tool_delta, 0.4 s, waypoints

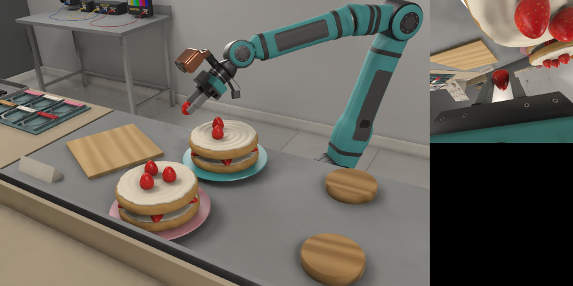R -108 524 1203, -72 59 -36, 45 0 -89, 33. Camera 699, -2 48 88, 100 5 0

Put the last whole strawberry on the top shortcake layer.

R546585428493500495498
